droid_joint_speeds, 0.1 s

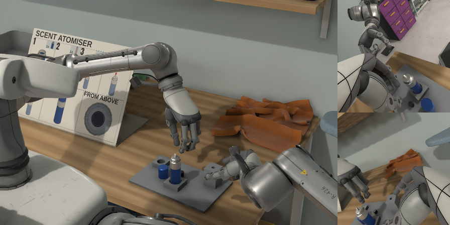R joints 46 78 -45 126 -126 29 -75, 550 -130 121, 13 85 -51, 99 -15 0, 39, tips 12 13 134, 16 89 135, 7 47 80, -11 43 71. L joints 81 41 -59 92 116 -76 -47, 610 11 112, 0 0 -100, 40 92 0, 18, tips 16 -34 133, 25 -68 135, 7 -69 135, -10 -44 71. Torso joints 537. Camera -372 -554 816, 75 46 -47, 52 -86 -1

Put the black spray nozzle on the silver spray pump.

[0.06, 0.11, -0.07, -0.05, 0.17, -0.12, -0.12, 0.63, 0.000, 0.000, 0.000, 0.000, 0.000, 0.000, 0.000, 0.000, 0.000, 0.000, 0.000, 0.000, -0.20, 0.15, -0.22, 0.36, -0.48, 0.64, 0.72, 0.79, 0.000, 0.000, 0.000, 0.000, 0.000, 0.000, 0.000, 0.000, 0.000, 0.000, 0.000, 0.000, -0.007]
